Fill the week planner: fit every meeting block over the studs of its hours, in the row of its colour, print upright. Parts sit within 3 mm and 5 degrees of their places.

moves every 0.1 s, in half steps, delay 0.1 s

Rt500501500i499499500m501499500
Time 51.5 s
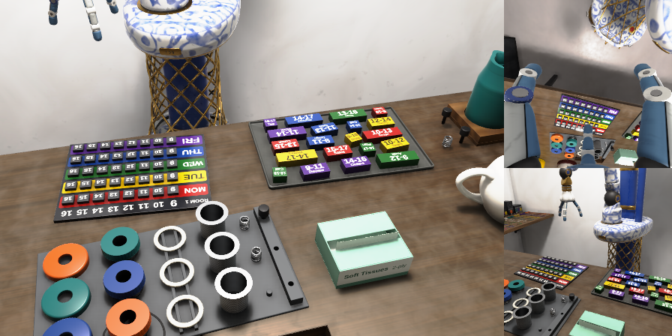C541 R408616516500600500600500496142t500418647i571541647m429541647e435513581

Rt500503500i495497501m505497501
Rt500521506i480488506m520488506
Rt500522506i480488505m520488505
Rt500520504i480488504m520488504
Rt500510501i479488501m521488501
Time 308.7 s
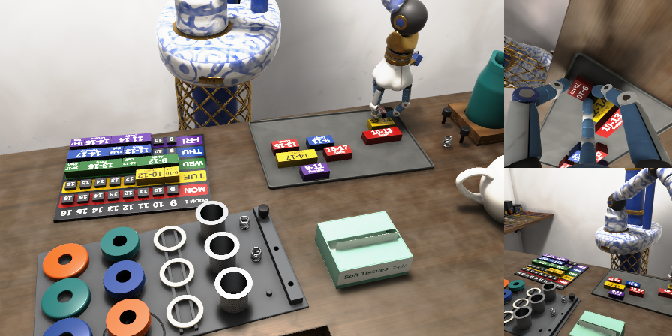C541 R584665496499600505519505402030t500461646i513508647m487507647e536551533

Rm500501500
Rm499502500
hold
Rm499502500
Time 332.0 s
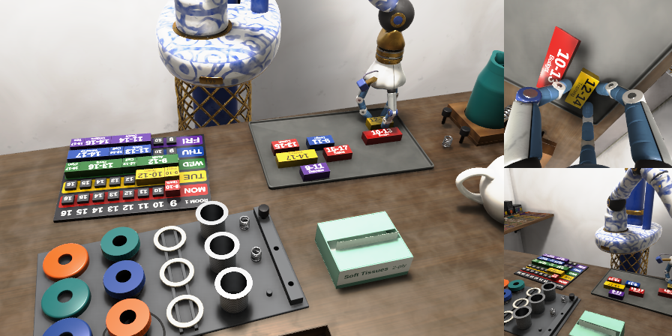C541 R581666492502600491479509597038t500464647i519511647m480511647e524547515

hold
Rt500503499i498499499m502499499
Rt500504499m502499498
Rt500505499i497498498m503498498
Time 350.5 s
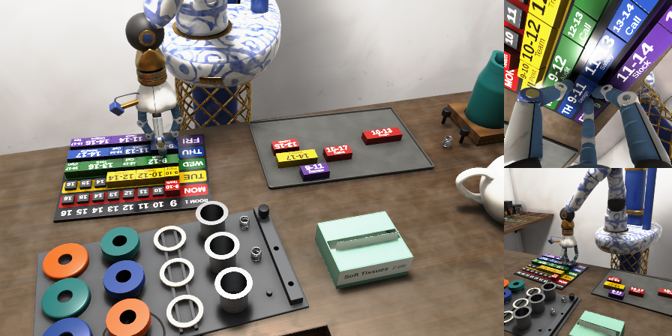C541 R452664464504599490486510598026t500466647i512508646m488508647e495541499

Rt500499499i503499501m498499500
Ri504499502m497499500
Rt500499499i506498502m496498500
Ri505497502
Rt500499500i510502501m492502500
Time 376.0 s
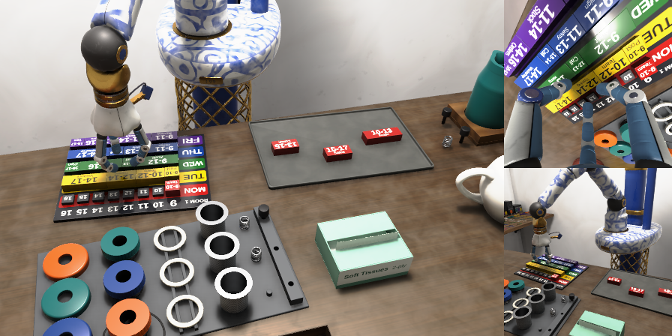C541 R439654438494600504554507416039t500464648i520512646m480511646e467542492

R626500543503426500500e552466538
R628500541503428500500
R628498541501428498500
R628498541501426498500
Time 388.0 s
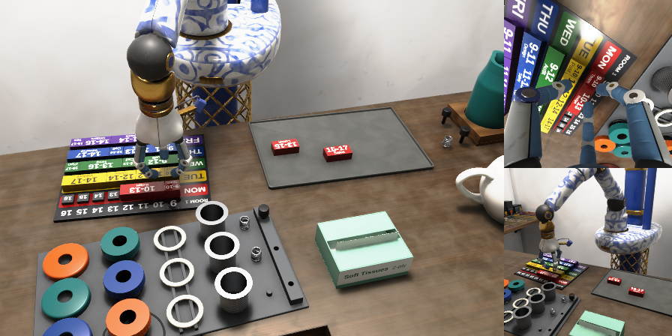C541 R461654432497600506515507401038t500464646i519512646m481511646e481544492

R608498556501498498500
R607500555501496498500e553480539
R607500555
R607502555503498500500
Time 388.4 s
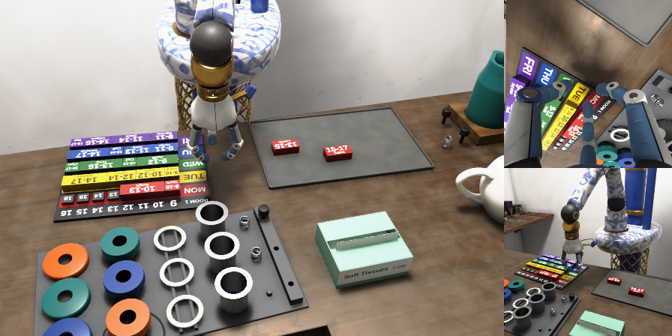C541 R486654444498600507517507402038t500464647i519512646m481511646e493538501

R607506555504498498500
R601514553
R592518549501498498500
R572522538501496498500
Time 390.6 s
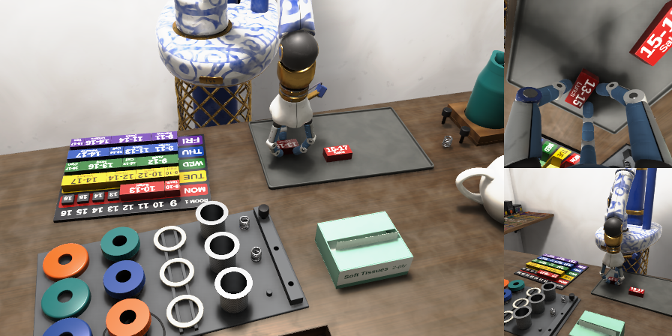C541 R522666462498600509520509402038t500464647i519512646m481511646e510541507

hold
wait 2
Rt500504500i497498500m503498500
hold
Rt500503500
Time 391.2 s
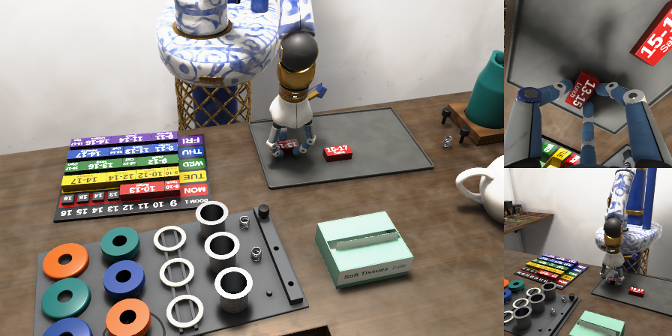C541 R522666462498600509520509402035t500466647i518511646m482511646e510541507

hold
Rt500503499i498498501m502498500
Rt500504499i498497501m502497500
Rt500505499i498496501m503497500
Rt500506499i498496500
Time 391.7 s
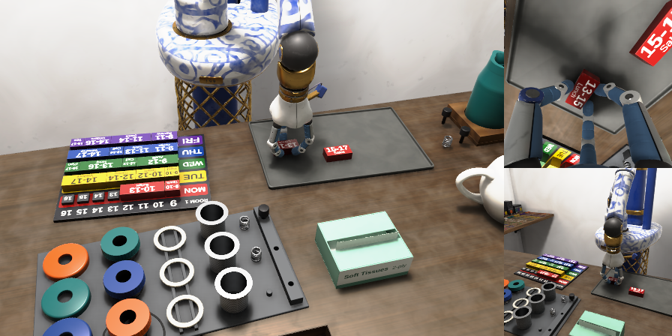C541 R522666462498600509520509402032t500467647i517510647m483510647e510541507

Ri498496499m502497499
hold
hold
R500488500
R498474499
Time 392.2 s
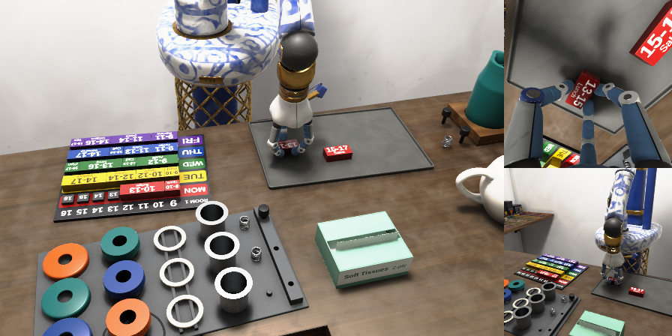C541 R522666462498600509520509402030t500468647i516510648m484510647e510541507

R494462498
R484456495
R455454480
R426460465500502500500e464482497
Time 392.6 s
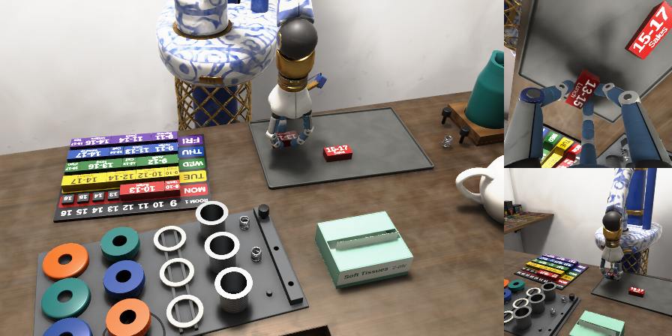C541 R521658461498600508520509402030t500468647i516509648m484510647e508537510

R402470457e458490485
R388480451500502500500e452496473
R382490446
R382496446499502502500
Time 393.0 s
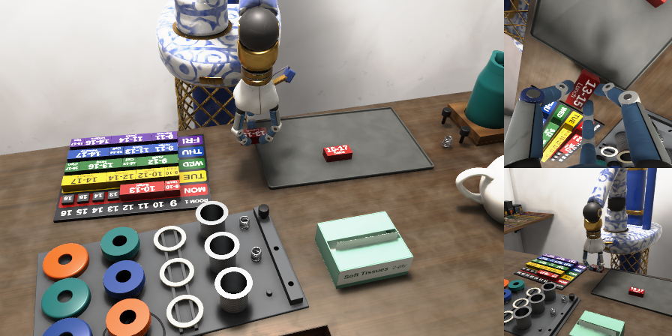C541 R504652454499600508519508402030t500468647i516509648m484510647e498534507

R385498449499502502500
R384498447499502502500
R384500447499504502500
R384500447
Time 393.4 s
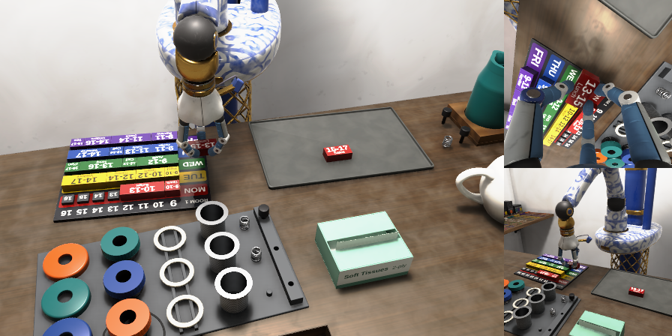C541 R477651443499600508518508402030t500468647i516509648m484510647e486537499

R383504449
R385508449498502499500e446544458
R391516451e446550458
R402522457499502502500
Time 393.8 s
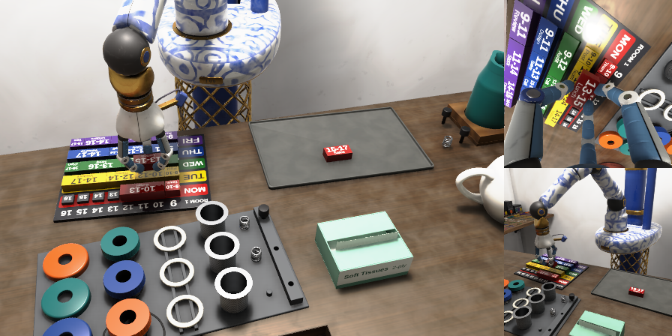C541 R450651432499600508516508402030t500468647i516509648m484510647e473546489

R423524465
R444524474497502500500
R468520485
R486514495
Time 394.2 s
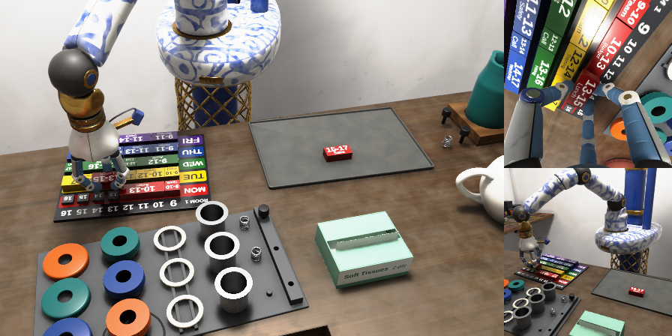C541 R429657423500600508514508401030t500468647i516509648m484510647e462557482

R498506499499500502500
R501502498
hold
hold
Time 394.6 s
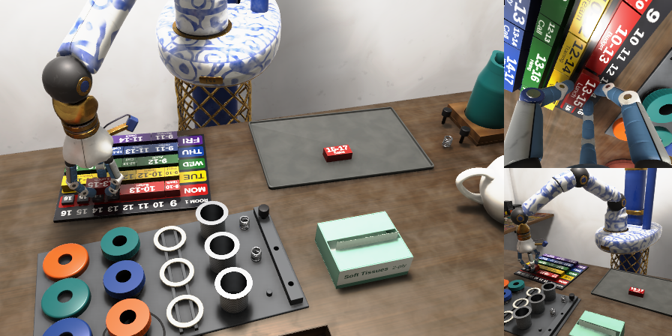C541 R427659422499600507514507401030t500468647i516509648m484510647e461559481

R502500501
hold
hold
hold
R499506502
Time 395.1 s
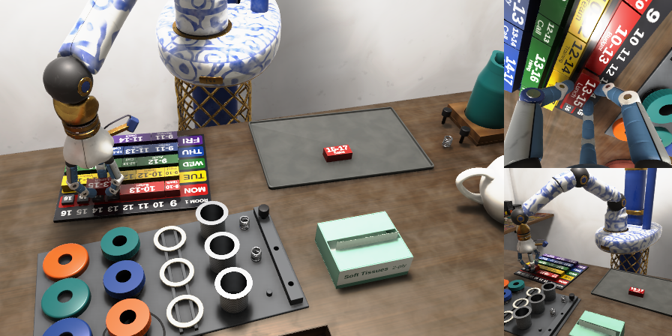C541 R428659422499600507514507401030t500468647i516509648m484510647e461558481

R500512503497502500500
R502514501
R502512501
R502510501
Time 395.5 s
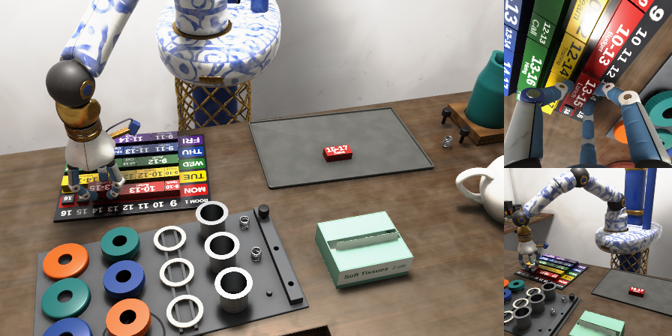C541 R428661423499600506513506401030t500468647i516509648m484510647e461559481

R502508501
R500506500
R500504500
hold
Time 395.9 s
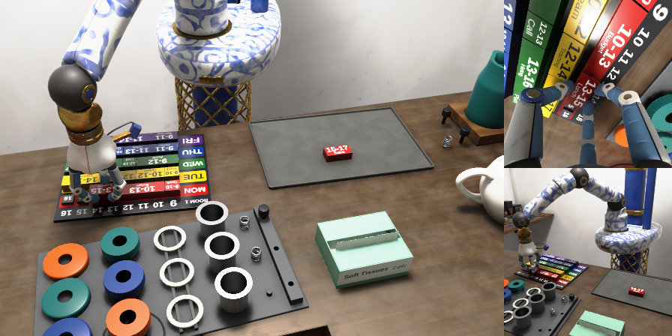C541 R428663423499600506513506401030t500468647i516510648m484510647e461560481

Rt500500499i501500498m499500499
Ri503501498m499500498
Ri505502499m498499498
Ri504500498m499498498
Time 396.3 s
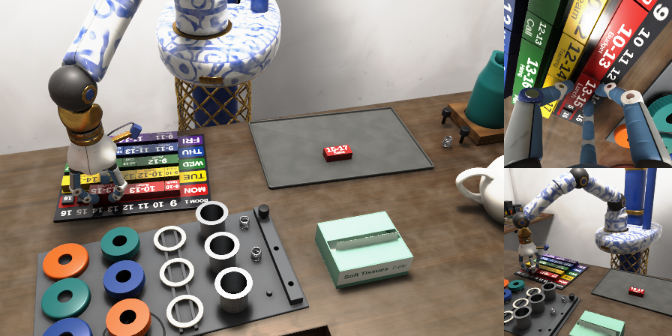C541 R428663423499600506513506401032t500467646i517511646m483511646e461560481

Rt500502500i501499499m499497499
Rt500499500i501500500m497499499
Rt500497500i501501502m496500500
Rt500495499m495502500
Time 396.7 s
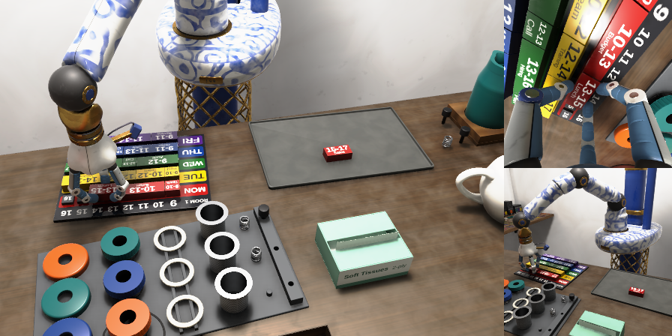C541 R428663423499600506513506401035t500467646i520511646m482510645e461560481

Rt500494500i500500501m496503501
Ri499500500m499502501
Rm502500500
R499502502t500496502m503499500
Rt500497503m503499500
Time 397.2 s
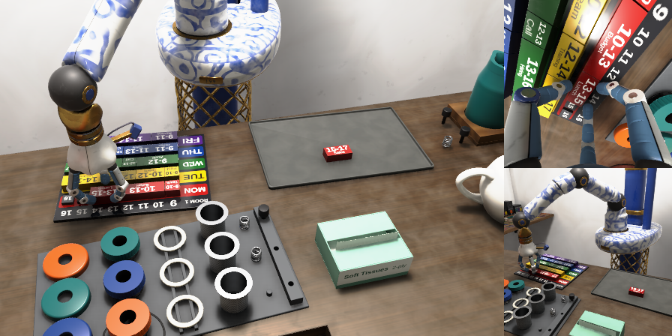C541 R428663422499600506513506401040t500465645i521512647m478513646e461560481

hold
Rt500498503
Rt500497502
Rt500496501
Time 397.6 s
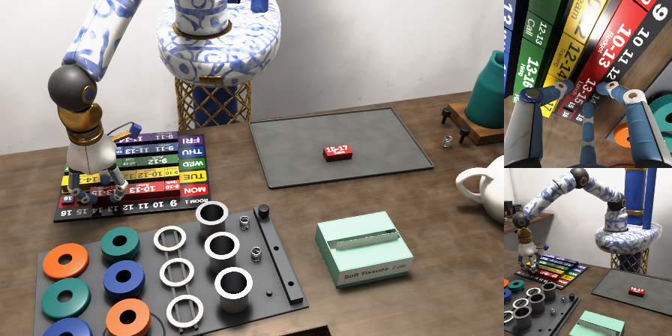C541 R428663422499600506513506401037t500467648i520512647m481512646e461560481

Rt500495499
R499500502t500493498
R499488502t500492497
R500474503
R506462502498496499500t500498499
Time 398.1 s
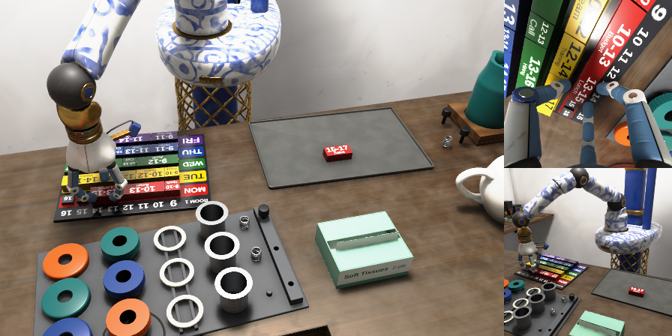C541 R428662423499600506513506401041t500461645i520512647m481511646e461559481

R518458504500488500500t500503501
R546468516500466500500t500504502m499500501
R578482527501442498500t500504502
R599492536503426500500
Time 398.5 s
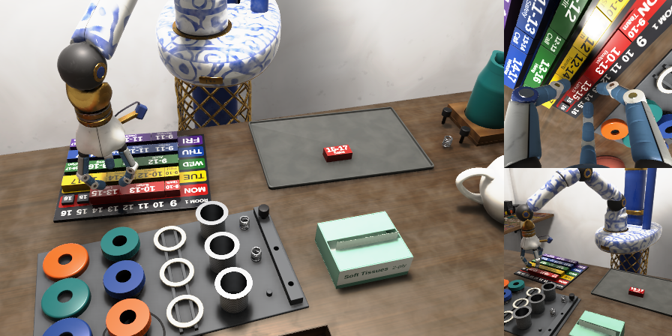C541 R435654425498600505532506405040t500463646i520512647m480512646e464552485

R613498540502414501500
R619498542502410501500
R618498544502410501500
R619500542501410498500e543470536
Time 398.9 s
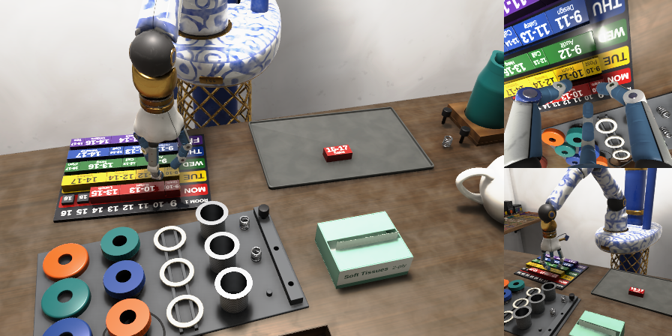C541 R457654432494600504578507438039t500464647i520512647m480512647e474542493

R619500542501412498500
R618500544502412501500
R616498543502412501500
R616498543500412500500
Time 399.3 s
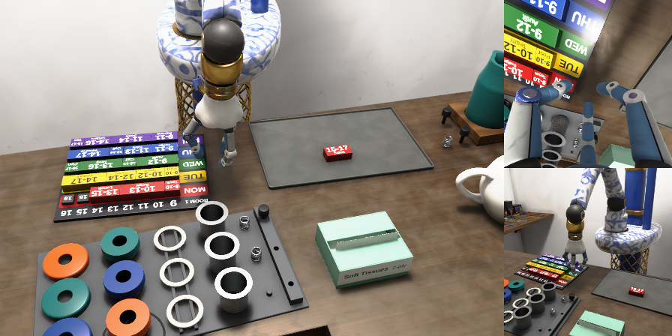C541 R487654442492600499599508511039t500464647i520512647m480512647e483536500

R618500544500410500500
R616500543500410500500
R616500543500412500500
R616502543501412498500
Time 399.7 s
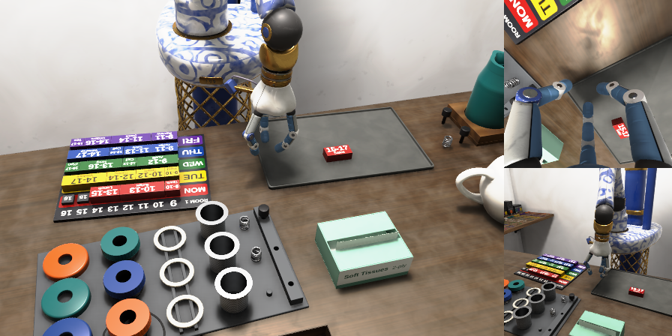C541 R514654451494600494568509573039t500464647i520512647m480512647e490533504

R615506544501412498500
R609514542498416499500
R599520536498424499500e538522494
R578522527501440498500e533524493
